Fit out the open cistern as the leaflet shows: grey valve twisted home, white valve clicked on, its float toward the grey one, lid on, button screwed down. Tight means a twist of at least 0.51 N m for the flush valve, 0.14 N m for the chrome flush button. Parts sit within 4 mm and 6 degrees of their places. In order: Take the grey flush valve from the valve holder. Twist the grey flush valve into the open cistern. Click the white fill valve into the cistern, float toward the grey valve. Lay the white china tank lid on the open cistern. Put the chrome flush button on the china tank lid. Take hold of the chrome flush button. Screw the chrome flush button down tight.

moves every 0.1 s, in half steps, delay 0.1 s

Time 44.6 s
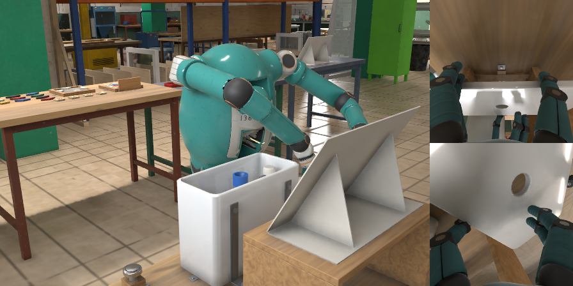C516 R596659616543590490588461526092t500444645i512553647m488552647e517559598 L624665647475594476563497422126t500575645i512426647m488426647e642597734

R507390553t500534497 L466392507495504503500
R507392555 L465394511
R507394555e502424511 L465396511496506505500
R505404553506512496500t500535497e507432517 L472406503496516505500t500500501
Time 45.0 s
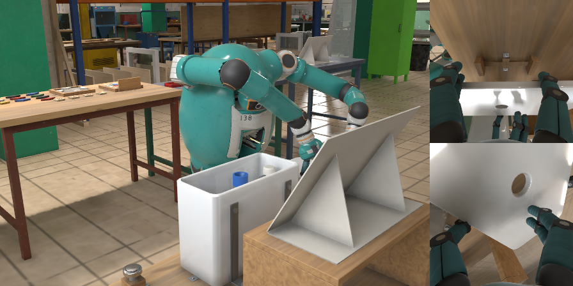C516 R594640621543590490588461526092t500444645i512553647m488552647e515544597 L621645652476594476563497423126t500575645i512426647m488426647e646587740

R504416552504524495500e511446518 L480418491494526504500
R503430547503530497500 L483434482496534505500t500499501
R504438544504536495500 L486442474496540505500
R506442540504538495500 L484448471496540505500
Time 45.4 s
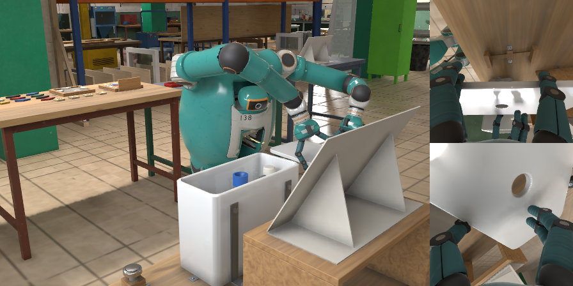C516 R590626627540590484591461513092t500444645i512553647m488552647e515533599 L622630653472594480552497414126t500576646i512426647m488426647e649579739

R506444538504538495500 L481452470496542505500
R507446536502538494500t500536496 L477454469496542505500m500503500
R506448532502540494500 L475454468497542503500
R506448527502540494500 L468456468499542504500
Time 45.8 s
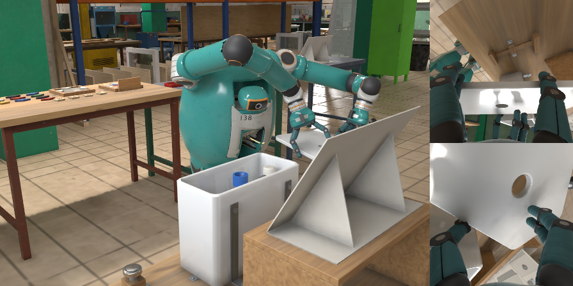C516 R586618632534590474592462489092t500444645i512553647m488552647e518528603 L624622649467594488527497404126t500575646i512426647m488426646e650577730

R505450523502540494500 L465460467498542506500t500498500m500502501
R502450518500542494500 L462460464498542506500
R501452515500542494500t500537496 L458462463499542504500
R499454510500542494500 L452464461499544504500
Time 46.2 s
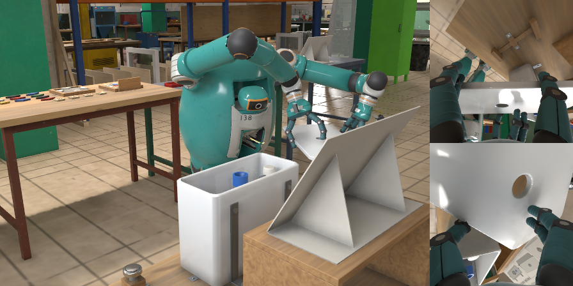C516 R581611636526590466586462464092t500444645i512553647m488552647e521523607 L623615643464593498500498400126t500575645i512426647m488426646e649575717

R498456506500542494500 L448468459499542504500e485474425
R497460501500542494500 L445470458499542504500e483464425
R496462499500542494500 L443470457499544504500m500502501e479462423
R494468494498542493500 L437474455501544504500e473458423
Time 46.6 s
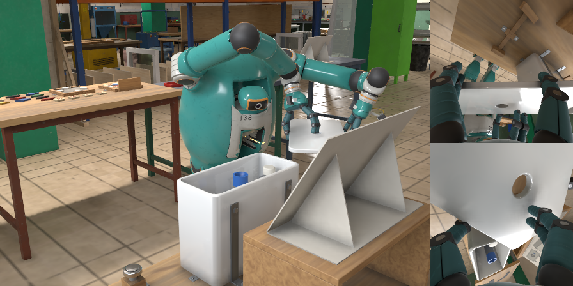C516 R576606639515590460573462443091t500444645i512553647m488552647e523519611 L618610634465593508473498404126t500575645i512426647m488426646e647570702

R495468490498542493500t500537495 L434478457501542504500e469454424
R494470485497542495500 L434478457501542504500m500502501e464458426
R495474484497542495500t500536496 L433482461499540504500e457472428
R496478480498538493500 L434484465499538502500e455476434
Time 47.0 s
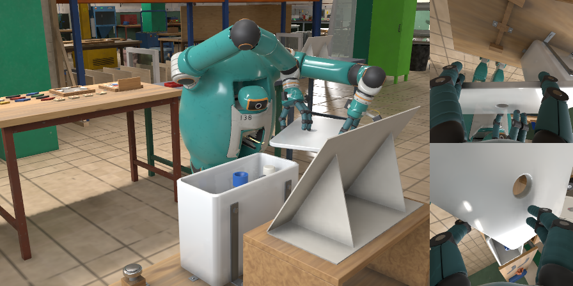C516 R570602639504590457555462426090t500445645i512553647m488552647e524517612 L610607623467593518448498415126t500575645i512426647m488426647e640561686

R497478478498536493500 L435484468501536503500e455472440
R498482476497532495500t500535496 L439490475501530503500e457480447
R500482475497528495500t500534497 L444488479501528504500e460480457
R502482475496524494500 L448486485501524504500e463476464
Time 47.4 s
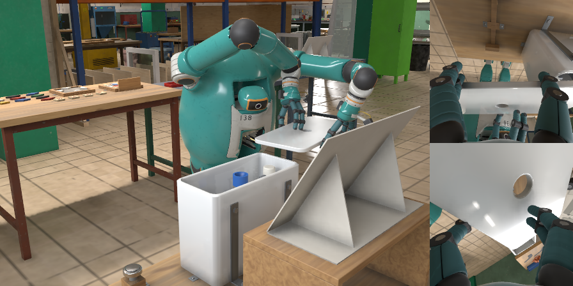C516 R565601638494590458538463415090t500445645i512553647m488552647e523517612 L601606614472593524431498428126t500575645i512426647m488426647e630557673

R504486476496522494500 L454492491501520503500e470486471
R508486477t500534497 L464492500501514503500e482492483
Rt500533497 Lt500499501
hold
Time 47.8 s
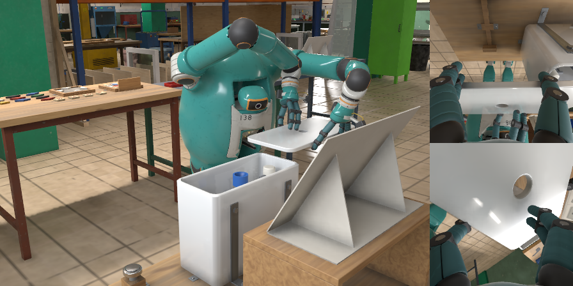C516 R563601636489590458529463412091t500445645i512553647m488552647e522516611 L596606609475593527423498436126t500575645i512426647m488426647e624554667

Rt500533498 Lt500498501
Lt500498501
hold
B500498500
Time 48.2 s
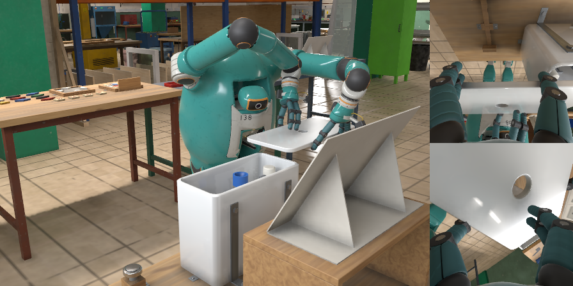C516 R563601636489590458529462412092t500443645i512553647m488552647e522516611 L596606609475593526423497436126t500575646i512426647m488426647e624553667

Rt500534498 B501495500
B502490500
B503486500
B503482499
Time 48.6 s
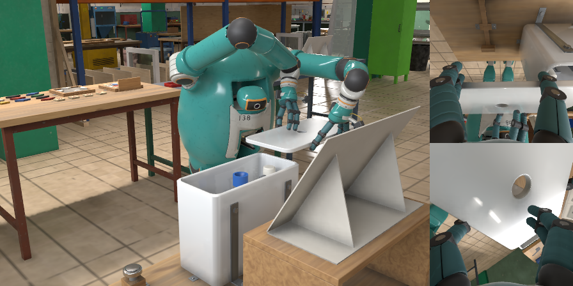C516 R561601634489590458529462412093t500443645i512553647m488552647e521516610 L594606607475593526423497436126t500575646i512426647m488426646e622553666

B503479499
B504476499
B505472500
B505470500
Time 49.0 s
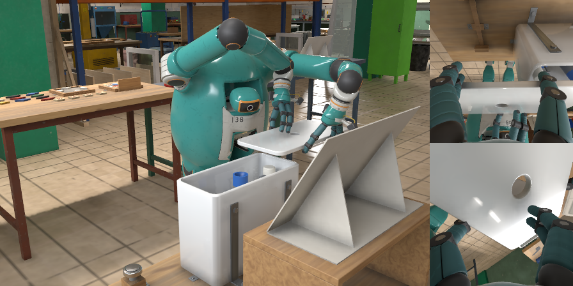C516 R553601628489590458529462412093t500443645i512553647m488552647e514516604 L586606601475593526423497436126t500575646i512426647m488426646e615554659

Rt500535497 B506467499
Lm500503502 B506466499
Lt500499500 B506464499
B506463499
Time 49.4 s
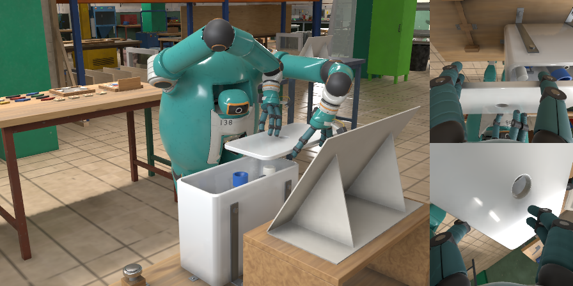C516 R542601617489590458529462412093t500443645i512553647m488552647e503516594 L575606590475593526423497436126t500575646i512426647m488425647e605554649

Rt500535497 B506463499
B507462499
B507462500
Lm500504501 B506463500
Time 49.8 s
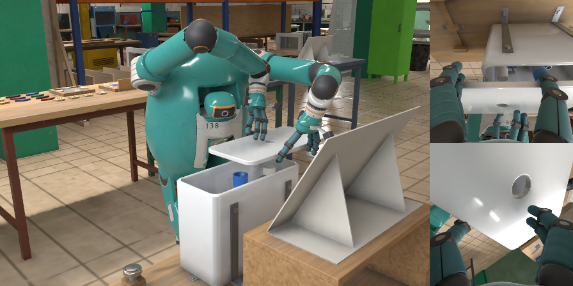C516 R529601606489590458528462412093t500443645i512553647m488552647e490516583 L562606579475593527423497437126t500575645i512426647m488426647e592554638

Rt500536497 B506465499
Lm500503500 B506467499
Lm500503500 B505468499
B505470499
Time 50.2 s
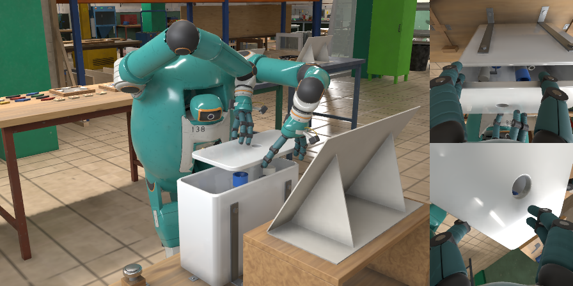C516 R517601595489590458528462412093t500443645i512553647m488552647e478516572 L550606568475593527423497437126t500575645i512426647m488426647e580553627

B505472499
B504476500
B504479500
Lt500498501 B503483500
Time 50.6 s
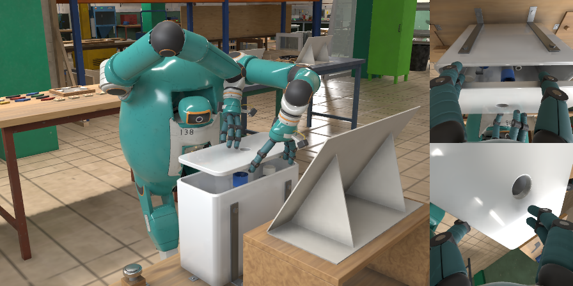C516 R508601587489590458528462412093t500443645i512553647m488552647e468516564 L541606560475593527423498437126t500575645i512426647m488427646e571553618

B502486500
B502490500
Lm500502502 B501495499
R516484482497508495500t500536496
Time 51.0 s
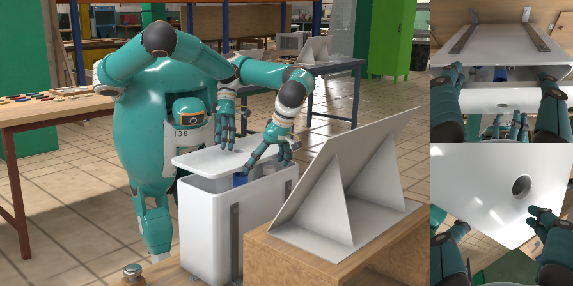C516 R504601583489590458528462412093t500443645i512553647m488552647e464516559 L537606556475593527423498437126t500575645i512426647m488426646e566554614

R518484485
hold
Rt500536496 Lm500503501
hold
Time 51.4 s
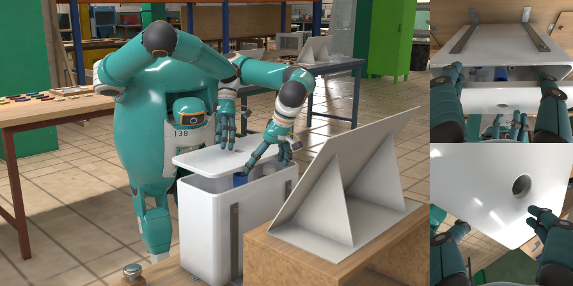C516 R504601584488590458527463411092t500444645i512553647m488552647e463516559 L537606556475593527423497437126t500575646i512426647m488425647e566553614

hold
hold
R516498482t500535497 L482502515m500503501
R518510483496506492500 L482514515
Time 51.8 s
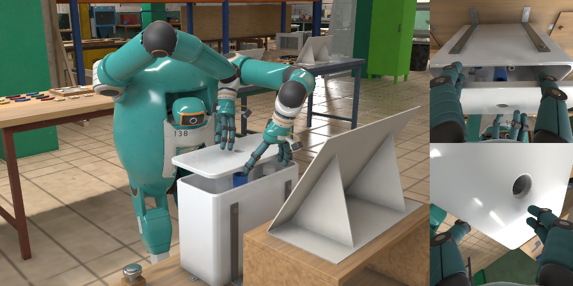C516 R504601584488590458527463411091t500444645i512553647m488552647e463516559 L537606556475593527423497437126t500575646i512426647m488426647e566554614

R518518483 L482522515
R518516483 L482520515
R516514482 L482520515m500504501
R516514482 L482520517
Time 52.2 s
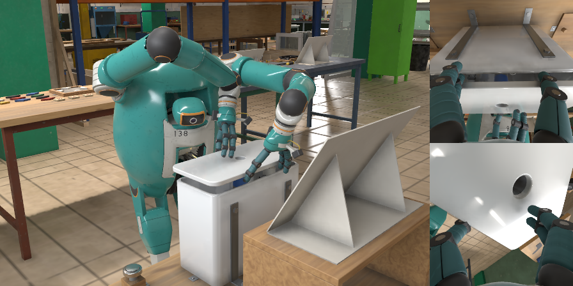C516 R505608584489590458528463411091t500444645i512553647m488552647e466521559 L538613556475593527422497437126t500575646i512426647m488426647e566557614

R516516482t500534497 L481522515502504501500
R514514482 L479522514t500499501
R514510482 L479516514m500503501
R514504482 L479510514
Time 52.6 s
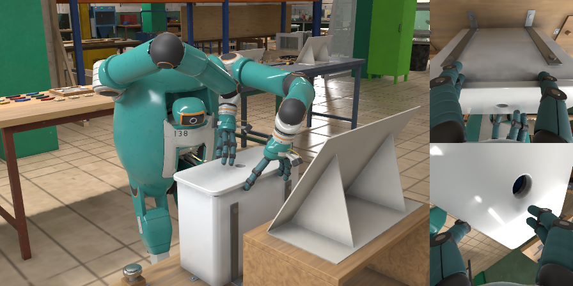C516 R505614584489590458527463411092t500444645i512553647m488552647e468524559 L538618557476593527423498437126t500575646i512426647m488426646e566559614

R517496480
Rt500533498
Rt500532498 Lt500498500
Rt500531498
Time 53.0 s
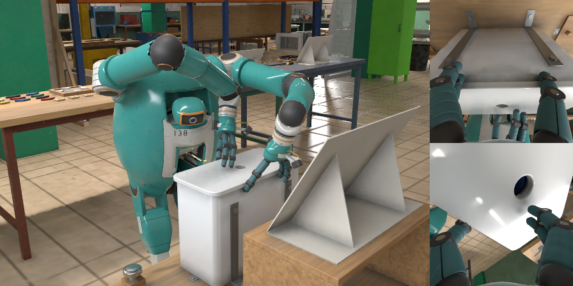C516 R505615585489591459528463411090t500446645i512553647m488552647e468525559 L538619557476593526423498437126t500576646i512426647m488426646e566560614

R514492482t500518501i500496500m500497500 L481500513t500498500
R508492488t500506501i500495500m500496500 L485500508
R501492496t500503501i500495500m500496500 L491500501t500498501
R492492506t500503500i500496500m500496500 L497496497
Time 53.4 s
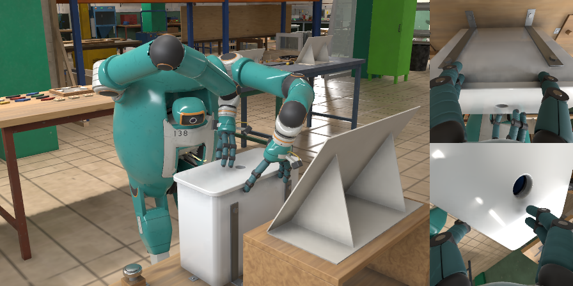C516 R505614584489590459527462411089t500443645i512549647m488550647e468525559 L538619556475593527422498437126t500575645i512426647m488426646e565560614

R487488515t500513500i500494500m500494500 L502490494
R487476515t500526498i500484499m500484499 L505476491m500502501
R487464508t500537494i500474497m500475497 L509462490t500501500m500499500
R483452488t500528495i500481498m500481498e471460493 L516446503494496498500m500498499
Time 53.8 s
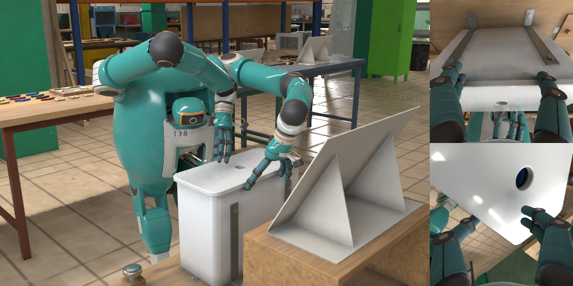C516 R502611587490590458525461411062t500458645i512538646m488538646e468523559 L539616555475593528422498438126t500573646i512426647m488429647e564559612

R474448462t500490501i500513501m500512501 L525438519491490495500m500498499
R459466438501506496500t500477503 L543452537486484491500t500501499
R442486420502514492500t500479502m500517501 L557474552480476489500m500499500
R433496413506522489500 L559488557476472488500
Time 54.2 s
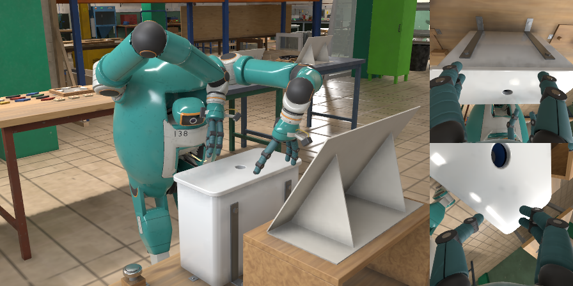C516 R495603577491591459521461410068t500456646i512542647m488542647e457516554 L546606560478596517428496431126t500574646i512426647m488427647e573553620

R435498414508526488500 L556494556477474486500
R433500415509528486500e371504458 L552496553477474486500
R432502419509530486500e371506471 L551496550479474487500
R432504425509532486500e375510483 L549496550479474487500
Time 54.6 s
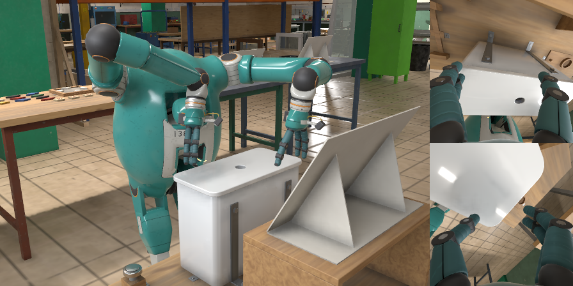C516 R478603556493594467495467406076t500453645i512545647m488546647e423517541 L560605573488599494445488418126t500575645i512426647m488426647e590550648

R430508431509534486500e380514493 L549498550476474488500
R429508435510534489500 L551496550476474488500
R429510441510532489500 L549496550479474487500
R426514444510532489500 L550498548479474487500
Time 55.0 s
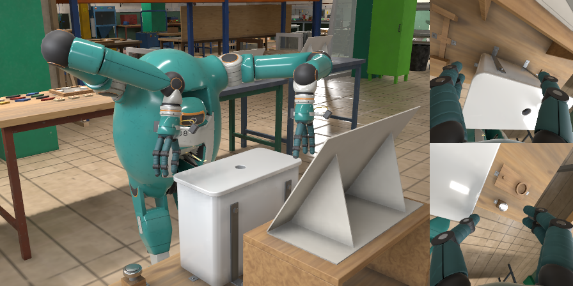C516 R465605544494597476471475408076t500453645i512545647m488546647e403520540 L570604583499597477458479412126t500575645i512426647m488426647e595547664

R424520448509534490500 L550498548480476489500
R430536456511534491500 L545498544484480491500
R438556463511534491500 L542500539486484491500
R450574471511534493500e464528507 L536500533490488492500
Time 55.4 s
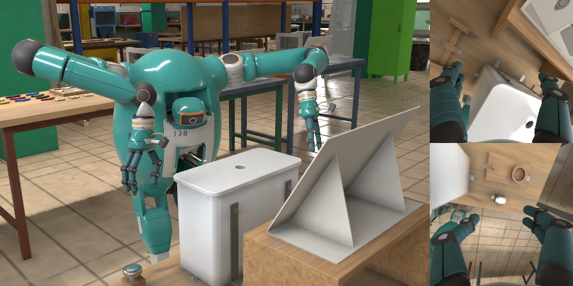C516 R449612534497599485447486416076t500453645i512545647m488546647e382526545 L581604593512593465471469409126t500575645i512426647m488426647e595544682

R463586479511534493500e488528498 L527498526493490496500
R473598487510534495500e504532489 L517498514495494496500
R483602494510532495500 L506500506
R490598499510528495500
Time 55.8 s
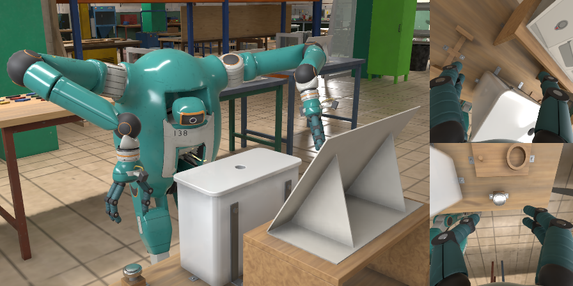C516 R441632530498600494427495432076t500453645i512545647m488546647e378533544 L586604597517590461475465409126t500575645i512426647m488426647e594541691

R493590502509524497500
R497576503505516497500
R499566504503510499500
R499550502
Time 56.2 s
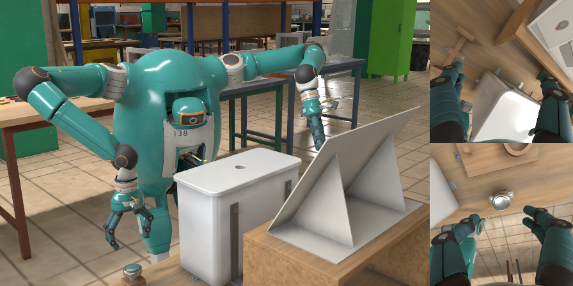C516 R440651531500600501417500445076t500453645i512545647m488546647e383543540 L586604597517590461475466409126t500575645i512426647m488426647e593541692

R498536499
R499522502
R500510500
R500502500
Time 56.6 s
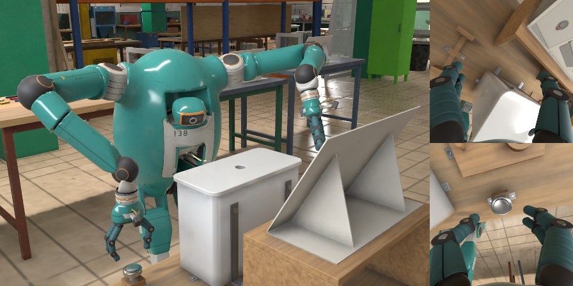C516 R440658531500600501416501445076t500453645i512545647m488546647e385548539 L586604597517590461475466409126t500575645i512426647m488426647e594541692

hold
hold
hold
R502522501t500505500i500495500m500495500e512508495
R503544503e522522490
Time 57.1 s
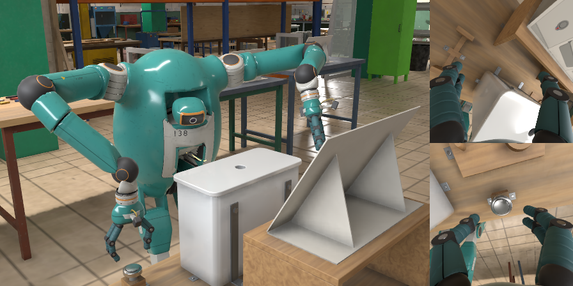C516 R440658531500600501416501445076t500453645i512545647m488546647e385548539 L586604597517590461475466409126t500575645i512426647m488426647e594541692

R501552503t500505500i500495500m500495500
R502550501t500505500i500495500m500495500
R501540498t500505500i500495500m500495500
R500534500t500505500i500495500m500495500
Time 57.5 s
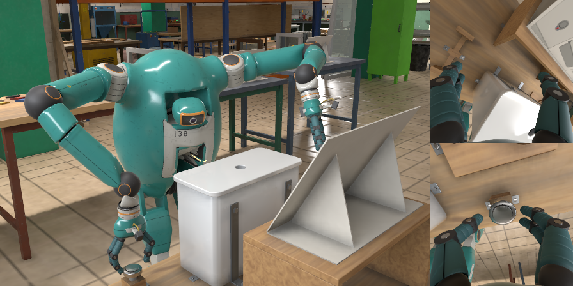C516 R440670532500600501416501445061t500460645i512538647m488538647e390555537 L586604597517590461475466409126t500575645i512426647m488426647e594541692

R500518500t500505500i500495500m500495500 L502500501
R500506500t500505500i500495500m500495500
R500500500t500505500i500495500m500495500
Rt500505500i500495500m500495500
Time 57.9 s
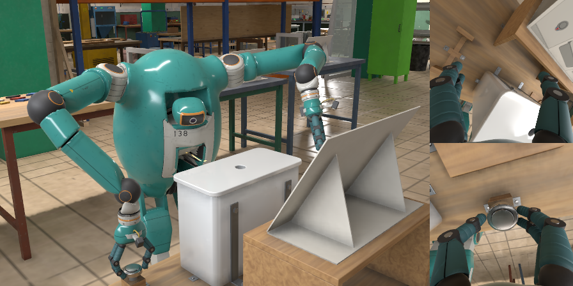C516 R440673532500600501416501445051t500465645i512533647m488534647e391557536 L586604597517590461475466409126t500575645i512426647m488426647e593541692

Rt500505500i500495500m500495500
Rt500503499i500497499m500497499
Rt500511497i500492498m500491498
Rt500518495i500486497m500486497
Rt500520494i500485496m500485496
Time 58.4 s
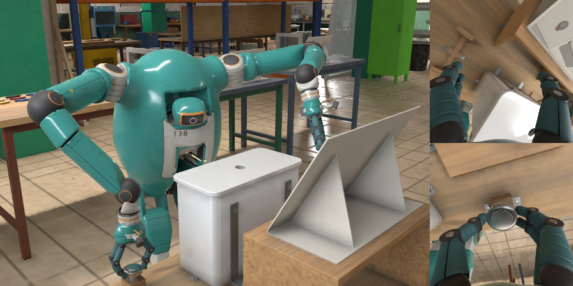C516 R440673532500600501416501445046t500468645i512531646m488531647e391557536 L586604597517590461475466409126t500575645i512426647m488426647e594541692

Rt500520494i500484496m500484496
R500494500
R500472500m500484496
R500442500
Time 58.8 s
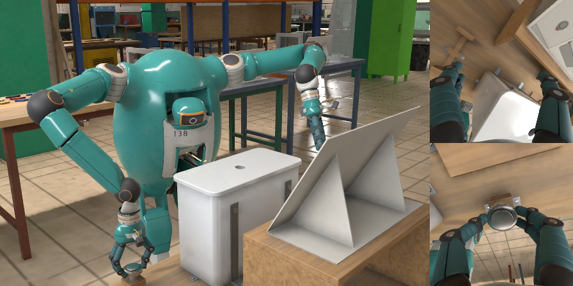C516 R440672532500600501416501445045t500469645i512530646m488531647e391557536 L586604597517590461475466409126t500575645i512426647m488426647e594541692

R500416500500492500500
R500402500500482500500e472434514
R500394500502470501500
R500392500502460501500
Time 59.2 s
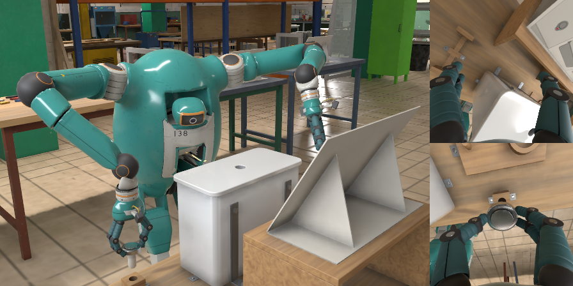C516 R440650531500600501424501435045t500469645i512530646m488531647e383542540 L586603597517590461475466409126t500575645i512426647m488426647e593541692

R500390500502454501500
R499392502502452501500
R500392500502450501500
R500394500502446501500
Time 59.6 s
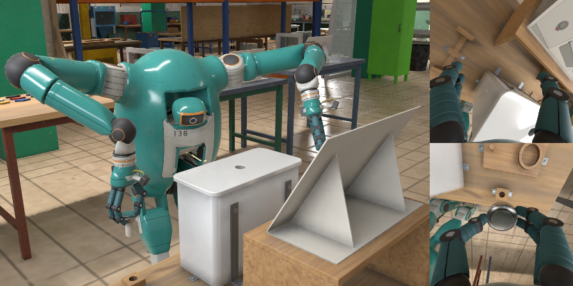C516 R440628531500600501448501415045t500469645i512530646m488531647e377534545 L586604597517590461475466409126t500575645i512426647m488426647e593541692

R502396501502446501500e482464524
R507400504502446501500e488468519
R522408511500446500500e503470509
R539420523500446500500
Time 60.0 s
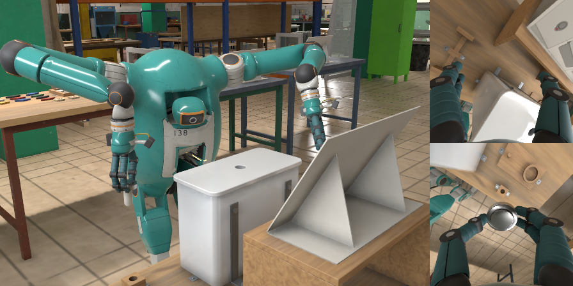C516 R441606532500600501486501401045t500469645i512530646m488531647e372527550 L586603597517590461475466409126t500575645i512426647m488426647e593541692

R557434533500444500500
R569452539502446501500
R576472544502446501500
R581484547500446500500
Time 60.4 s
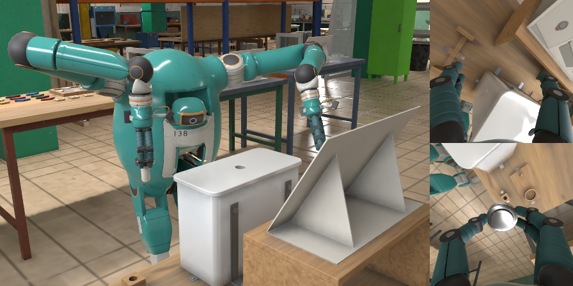C516 R454593539500600502528502404045t500469645i512530646m488531647e379521548 L586603597517590461475466409126t500575645i512426647m488426647e594541692

R581492549500448500500e581484476
R584496552500446500500e586484480
R585500550501446498500e590492483 L500500500
R588500552501446498500e595496487
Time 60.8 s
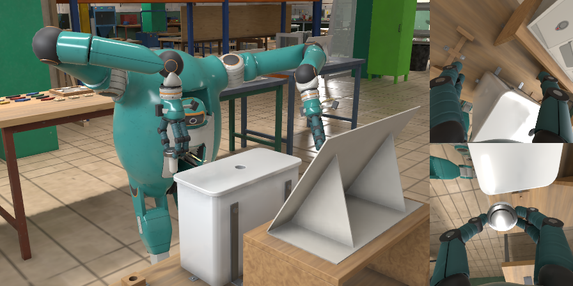C516 R472591550499600501565501424045t500469645i512530646m488531647e397518542 L586603597517590461475466409126t500575645i512426647m488426647e594541692

R588502552501448498500e597500492
R590498554501448498500e599500500
R592500555501450498500e603504506
R592500555501452498500e603508512
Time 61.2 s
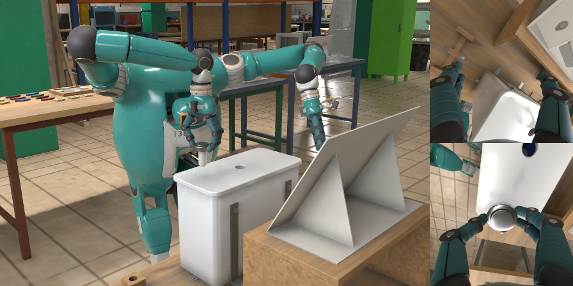C516 R492591562499600501589501455045t500469645i512530646m488531647e419518540 L586603597517590461475466409126t500575645i512426647m488426647e594541692

R588502552500458500500e598510517
R579500547499464497500e585506523
R568508543499470497500
R556512535501478498500
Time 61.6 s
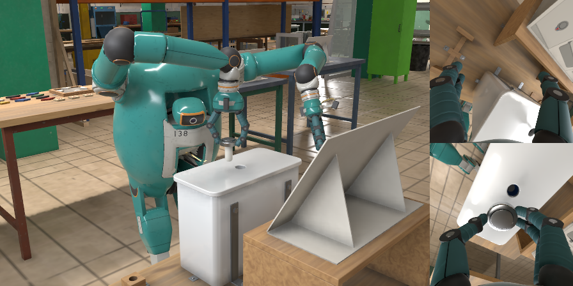C516 R511592573499600501599501485045t500469645i512530646m488531647e441519544 L586604597517590461475466409126t500575645i512426647m488426647e594541692

R537520521
R520526511
R507518504
R502508501
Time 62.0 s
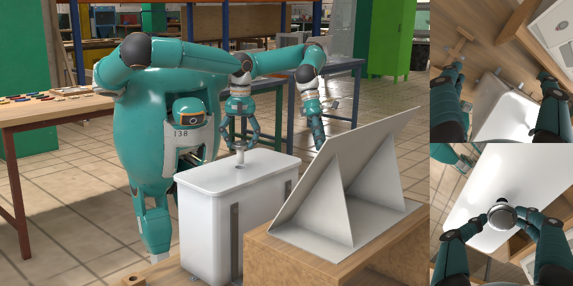C516 R518597578500600501600501492045t500469645i512530646m488531647e451523547 L586604597517590461475466409126t500575645i512426647m488426647e594541692

R502502501
R500500500500498500500
R500498500
hold
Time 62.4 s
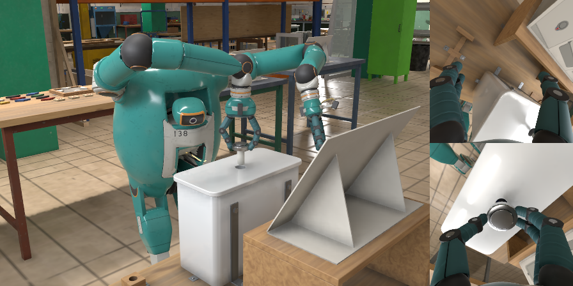C516 R518597578500600501600500492045t500469645i512530646m488531647e451524547 L586604597517590461475466409126t500575645i512426647m488426647e594541692

hold
R500514500
R498528499498500499500
R498536499
R500534500
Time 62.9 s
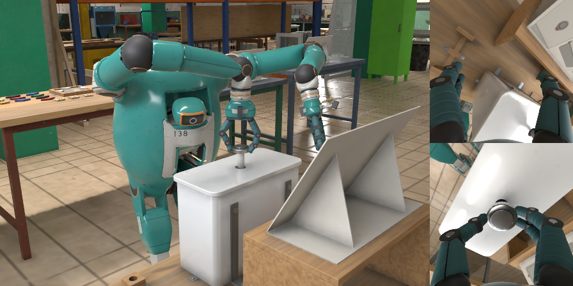C516 R518600578500600501600500492045t500469645i512530646m488531647e451525547 L586604597517590461475466409126t500575645i512426647m488426647e594541692

R500534500
R499532502e504510499
R499528502
R500522500
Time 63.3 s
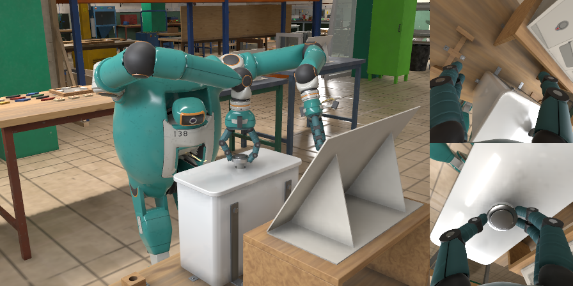C516 R518608578500600501600500492045t500469645i512530646m488531647e453529546 L586604597517590461475466409126t500575645i512426647m488426647e594541692

R500512500
hold
hold
R500500500
hold
